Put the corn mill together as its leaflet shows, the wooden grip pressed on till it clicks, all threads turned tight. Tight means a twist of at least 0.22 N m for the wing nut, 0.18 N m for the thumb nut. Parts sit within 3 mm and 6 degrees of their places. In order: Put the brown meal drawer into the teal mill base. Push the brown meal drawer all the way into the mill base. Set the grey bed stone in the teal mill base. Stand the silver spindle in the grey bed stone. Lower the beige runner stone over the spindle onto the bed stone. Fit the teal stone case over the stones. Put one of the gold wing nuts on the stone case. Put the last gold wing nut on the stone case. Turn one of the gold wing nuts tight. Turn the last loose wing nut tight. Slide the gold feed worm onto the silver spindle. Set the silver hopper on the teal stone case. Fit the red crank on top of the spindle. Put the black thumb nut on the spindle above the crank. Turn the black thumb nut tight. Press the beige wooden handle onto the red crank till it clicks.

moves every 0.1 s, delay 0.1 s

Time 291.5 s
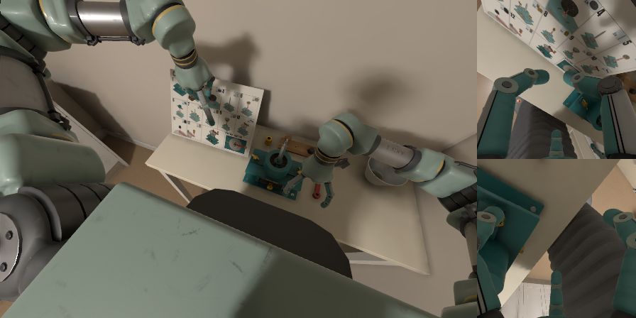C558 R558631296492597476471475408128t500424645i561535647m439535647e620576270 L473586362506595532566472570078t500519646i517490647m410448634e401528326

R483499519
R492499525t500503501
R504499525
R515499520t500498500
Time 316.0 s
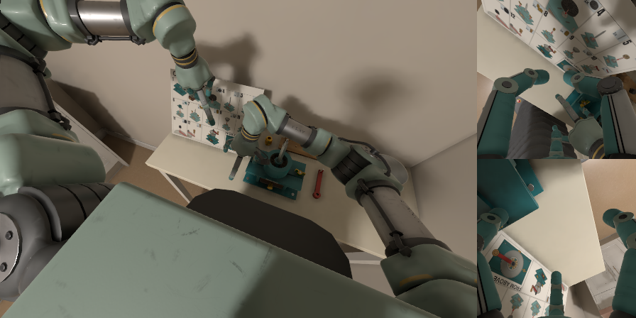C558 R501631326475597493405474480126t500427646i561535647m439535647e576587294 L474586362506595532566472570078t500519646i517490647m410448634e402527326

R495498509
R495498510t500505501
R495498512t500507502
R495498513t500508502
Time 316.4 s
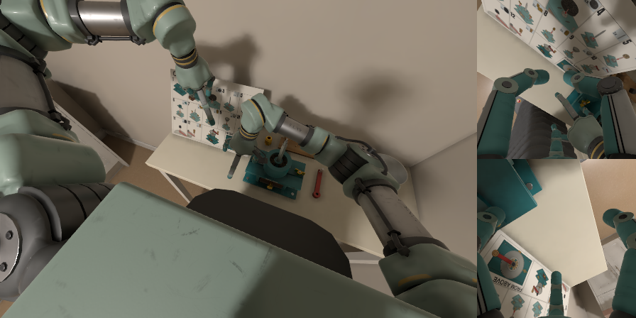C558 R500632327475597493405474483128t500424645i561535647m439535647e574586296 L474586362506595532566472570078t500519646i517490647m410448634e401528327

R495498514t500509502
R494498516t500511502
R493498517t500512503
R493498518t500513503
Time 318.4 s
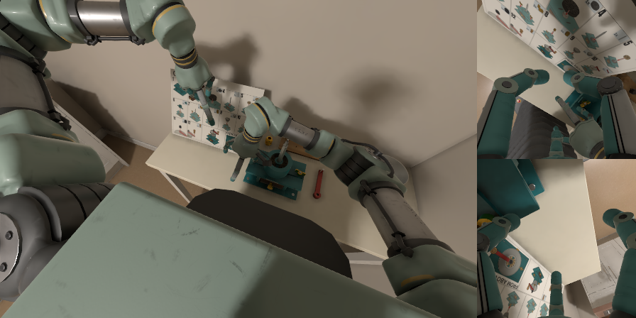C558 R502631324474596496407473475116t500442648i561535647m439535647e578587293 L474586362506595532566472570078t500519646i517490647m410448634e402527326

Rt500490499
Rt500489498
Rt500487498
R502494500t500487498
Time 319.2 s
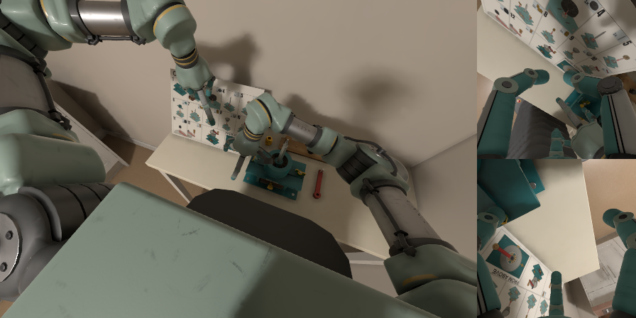C558 R502628324473596495407473475128t500424645i561535647m439535647e578586294 L474586362506595531566472570078t500519646i517490647m410448634e402527326

Rt500506502
Rt500506501
hold
hold
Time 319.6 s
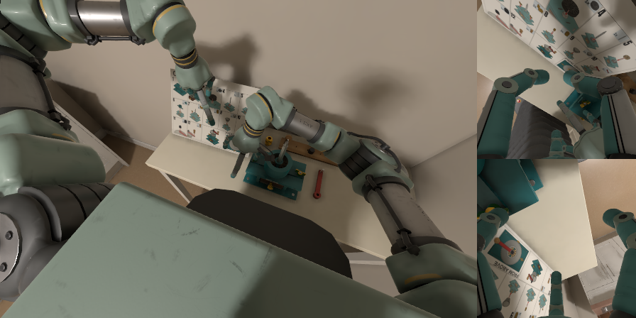C558 R502624324473596495407473475125t500429647i561535647m439535647e579583295 L474586362506595532566472570078t500519646i517490647m410448634e402527326

hold
hold
hold
R501499498
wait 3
R501499500
R500500502
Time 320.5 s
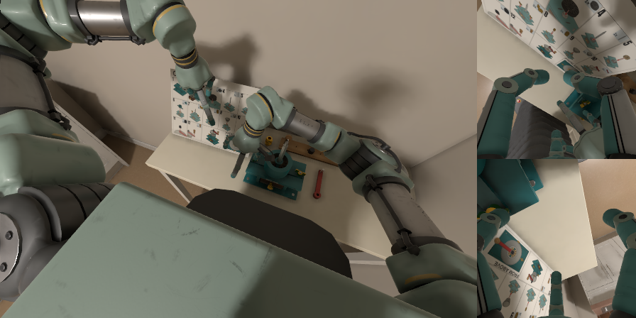C558 R502624324473596495407473475125t500429646i561535647m439535647e579583295 L474586362506595531566472570078t500519646i517490647m410448634e402527326

R500501504
R499501505
R499501505500501500500
R499501506
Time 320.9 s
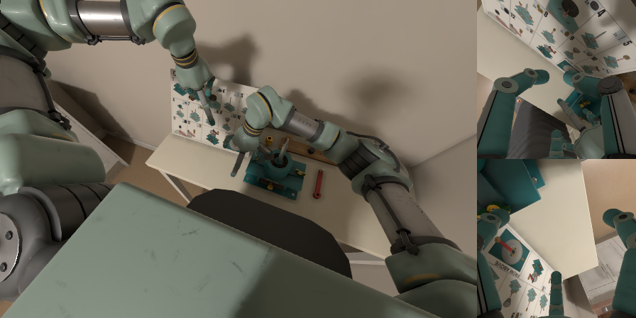C558 R502625326473596495407473474125t500429646i561535647m439535647e578583295 L474586362506595531566472570078t500519646i517490647m410448634e402527326

R500502506499501499500
R500502505
R500502505
R499501505
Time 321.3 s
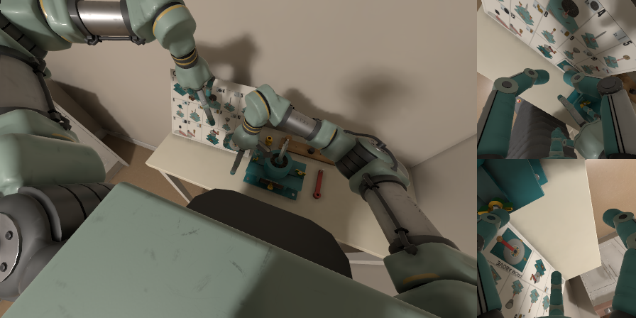C558 R502626328474596494407474476125t500429646i561535647m439535647e577582296 L474586362506595531566472570078t500519646i517490647m410448634e402527326

R499501505500501500500
R499501505
R500501505
R500501505
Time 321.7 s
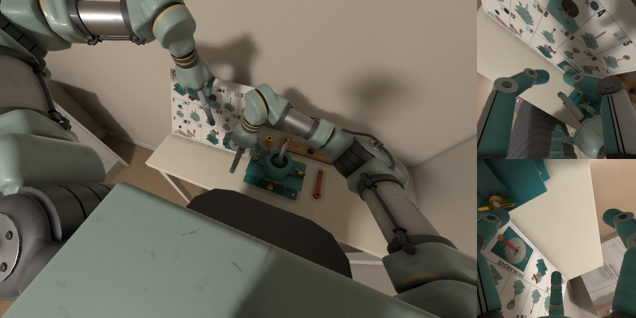C558 R501627330474596494406474476125t500429646i561535647m439535647e575582296 L474586361506595531566472570078t500519646i517490647m410448634e402527326

R500501505500501500500
R499501506
R499502506
R499502505
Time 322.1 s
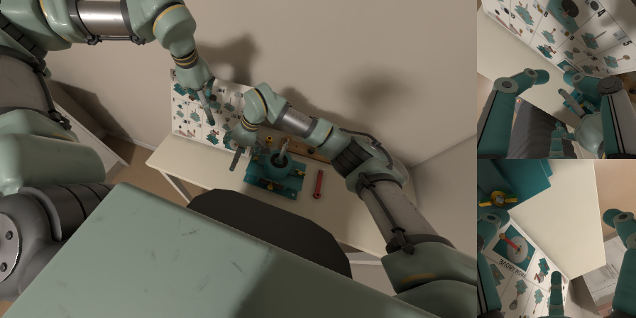C558 R501627333474596494406474477125t500429646i561535647m439535647e574582296 L474586361506595531566472570078t500519646i517490647m410448634e402527326

R500502504
R500503503
R501504502
R502505501
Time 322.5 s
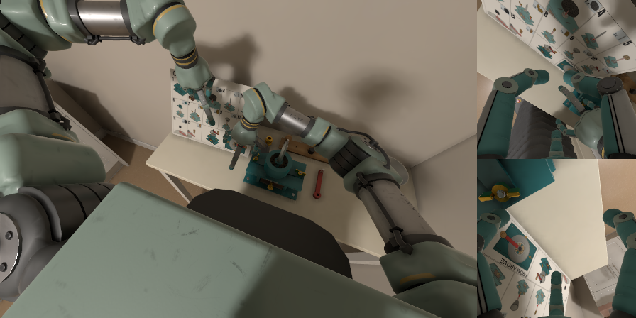C558 R501629334474596494406474477125t500429646i561535647m439535647e573582297 L474586361506595531566472570078t500519646i517490647m410448634e402527326

R503505500
R504505500
R505503499
R506502499
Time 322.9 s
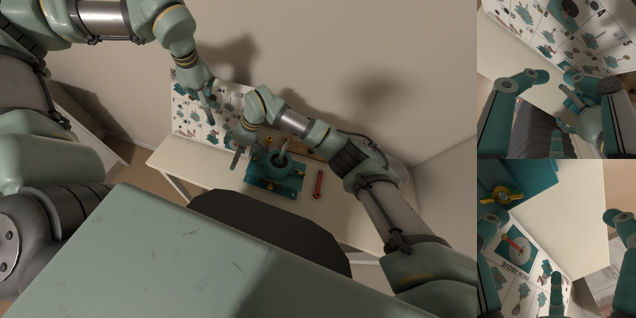C558 R502631335474596494406474477125t500429646i561535647m439535647e573583296 L474586361506595531566472570078t500519646i517490647m410448634e402527326

R507500499
R508500498
R508499497
R507499495
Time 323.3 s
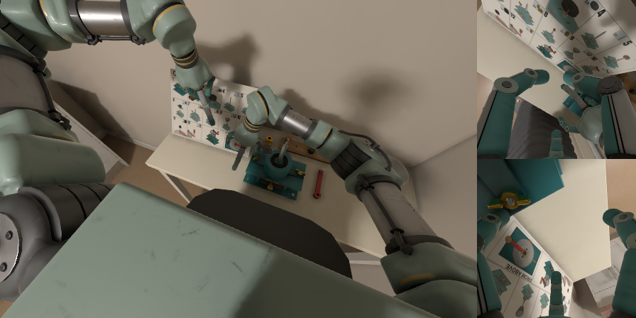C558 R504631335474596495406474477125t500429646i561535647m439535647e575583296 L474586361506595531566472570078t500519646i517490647m410448634e402527326

R507498494
R506499493
R507499492
R507499490t500497500
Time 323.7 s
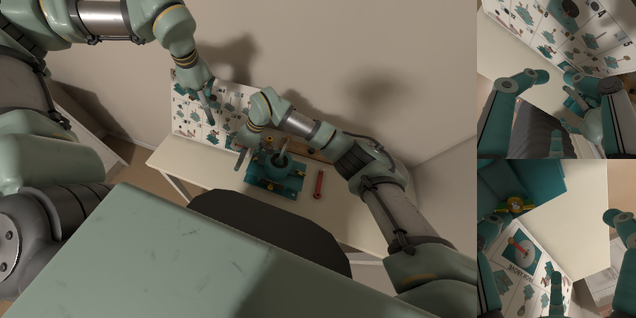C558 R505631334474596495407473476123t500432647i561535647m439535647e577583295 L474586361506595531566472570078t500519646i517490647m410448634e402527325

R507499488t500496500
R507499487498503499500t500494499
R507499485
R508499483t500492498
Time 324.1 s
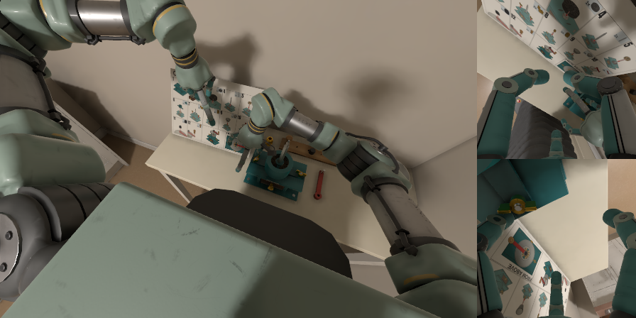C558 R506631333474596496407473473121t500434648i561535647m439535647e579584293 L474586361506595531566472570078t500519646i517490647m410448634e403527324

R508499482t500491498
R509500480t500490497
R502497496500501500500t500489497
Rt500488497
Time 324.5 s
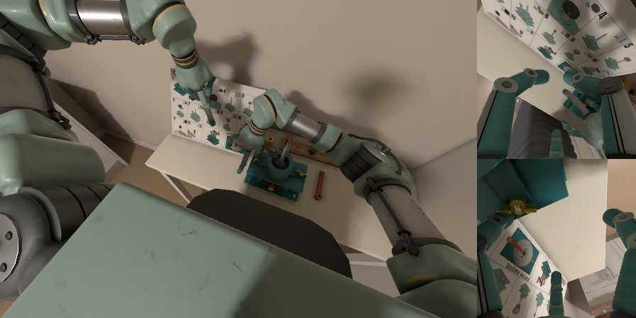C559 R507631331473596496409473470122t500433648i561535647m439535647e581584291 L474586360506595531566472570078t500519646i517490647m410448634e403527323

Rt500488497
R503498499t500489497
hold
Rt500489497
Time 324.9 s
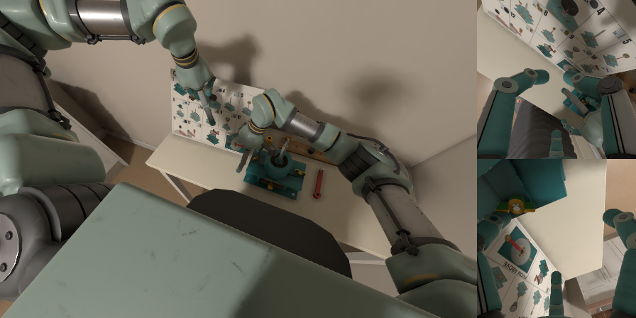C558 R506631333472596497409472468124t500431647i561535647m439535647e579584294 L474586361506595532566472570078t500519646i517490647m410448634e403527326

R503500499498505498500t500502499i495497500m504498500
R499500503496509497500t500511500i490494500m510495500
R496499505495512496500t500511500i490494500
R493491505495511496500t500509500i490494500m509495500
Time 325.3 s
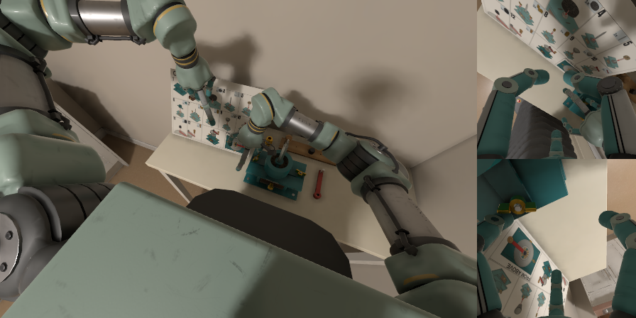C558 R506631334474596495407473474111t500436647i555531647m445532647e578584294 L474586361506595531566472570078t500519646i517490647m410448634e402527326

R494482504t500505500i490494500m509494500
R496475502t500504500i490494500m509494500
R500471497501501499500t500505500i490494500m510494500
R507463485507500497500t500507500i490494500m510494500
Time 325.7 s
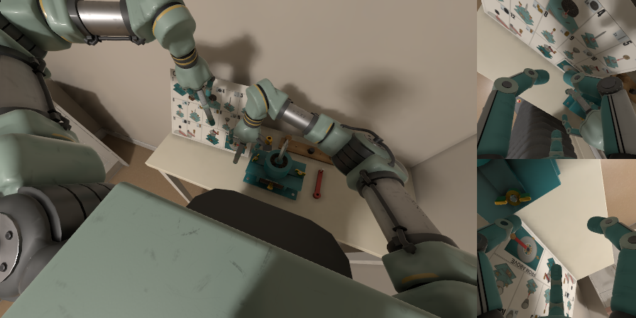C558 R504625335476597494405476482086t500445647i542524647m457525647e574578298 L474586361506595531566472570078t500519646i517490647m410448634e402527326

R516455473514500495500t500508500i490494500m510494500
R526448462520500492500t500508500i489494500m511494500
R535447463523499490500t500511500i490494500m511494500
R546454480522499488500t500512500i495497500m505497500e541453494
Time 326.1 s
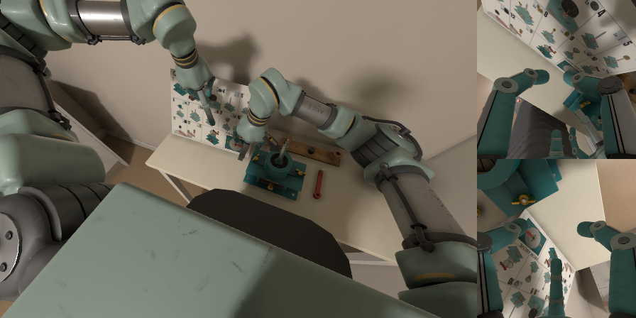C558 R510610327484598513403487478061t500455647i530517647m469518647e585569297 L474586361506595531566472570078t500519646i517490647m410448634e402527326

R554468504519498489500t500512500i496498500m505497500e543455489
R556489530512498491500t500508500i499500500m502499500e536473487
R552508547505497493500t500503499i492496498m508495498
R543526556498497496500t500504500i499499500m502499500
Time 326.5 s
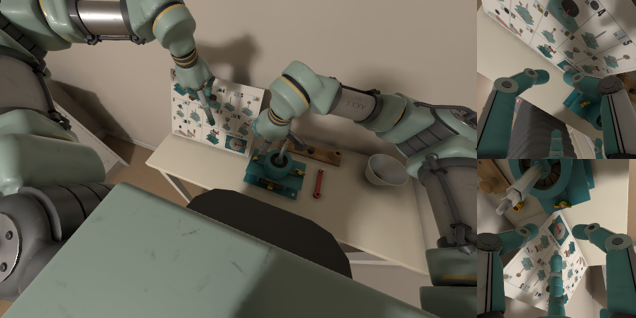C558 R526603331493596528403500476048t500466647i527516647m473515647e595559295 L474586362506595532566472570078t500519646i517490647m410448634e402527326

R534538559495497497500t500504499i495497498m506497498
R526546559492497499500t500500501i502501500m498501500
R519549557491496500500t500502500
R515547552491497501500i503502501m497502501
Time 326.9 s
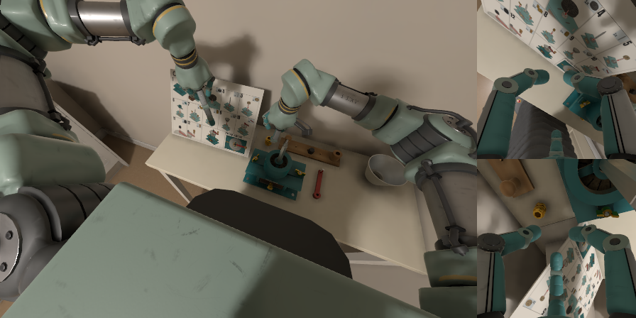C558 R537617352495598520404501471042t500469647i524514646m476514646e593564294 L474586362506595531566472570078t500519646i517490647m410448634e401528326

R512544546491497501500t500502500
R510541537493498501500
R507540526495498501500
R505534515
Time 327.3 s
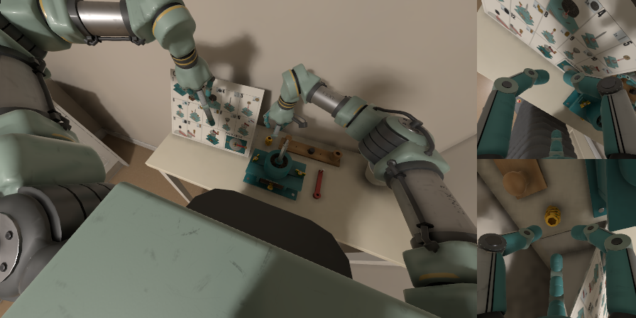C558 R541630365493599511405497469043t500470647i526515646m474515647e584568297 L474586361506595531566472570078t500519646i517490647m410448634e402527325

R502522506
R501509501
hold
hold
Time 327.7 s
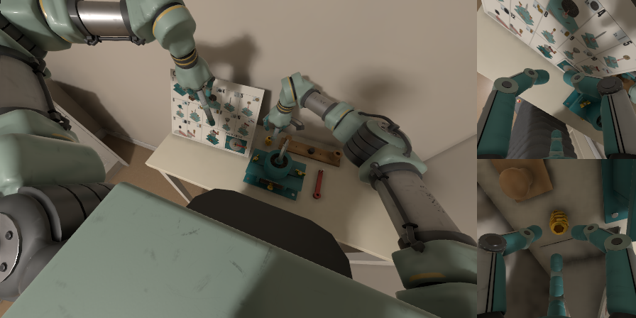C558 R541638368493599510405496468043t500471647i526515646m474515647e577572299 L474586361506595531566472570078t500519646i517490647m410448634e402527326

hold
hold
hold
R499498498
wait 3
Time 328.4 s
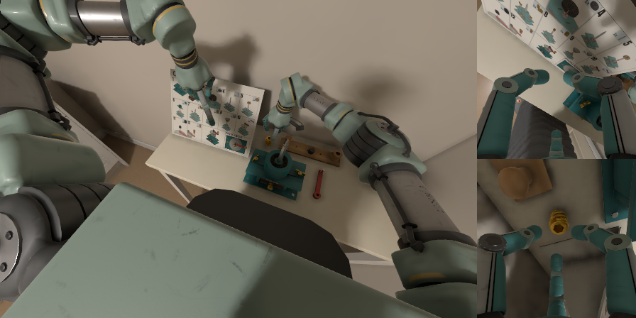C558 R541638368493599510405496468043t500471647i526515646m474515647e577572299 L474586361506595531566472570078t500519646i517490647m410448634e402527326

R499507499500499500500
R498516500501498500500
R497524500
R498526500501498500500
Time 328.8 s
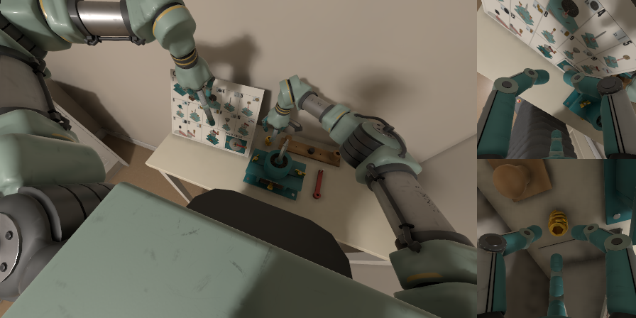C558 R540641368493599510406496467043t500471647i526515646m474515647e576573299 L474586361506595532566472570078t500519646i517490647m410448634e402527326

R498524499
R499520498
R500512498
hold
